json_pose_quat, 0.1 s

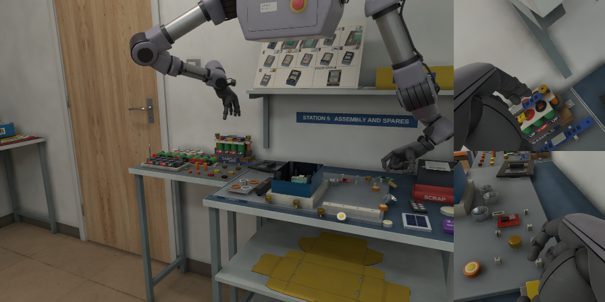R 274 -316 59, -57 19 -80, 43 90 -9, 26, tips 15 18 109, 23 75 110, 5 44 74, -11 40 66, -27 38 59. L 274 360 248, 0 0 -100, -100 0 0, 96, tips 15 12 123, 26 -105 124, 5 -106 125, -16 -106 122, -40 -102 103. Base. Camera -1070 -355 451, 85 47 -23, 48 -88 -3
{"right": {"position": [0.274, -0.316, 0.059], "rotation": [0.314, -0.223, -0.923, -0.028], "gripper": 0.026, "thumb": [0.015, 0.018, 0.109], "index": [0.023, 0.075, 0.110], "middle": [0.005, 0.044, 0.074], "ring": [-0.011, 0.040, 0.066], "little": [-0.027, 0.038, 0.059]}, "left": {"position": [0.274, 0.360, 0.248], "rotation": [0.000, -0.707, 0.707, 0.000], "gripper": 0.096, "thumb": [0.015, 0.012, 0.123], "index": [0.026, -0.105, 0.124], "middle": [0.005, -0.106, 0.125], "ring": [-0.016, -0.106, 0.122], "little": [-0.040, -0.102, 0.103]}, "base": [0.000, 0.000, 0.000]}

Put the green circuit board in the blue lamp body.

{"right": {"position": [0.316, -0.289, 0.054], "rotation": [0.319, -0.291, -0.900, -0.055], "index": [0.024, 0.075, 0.110], "ring": [-0.011, 0.041, 0.066]}}
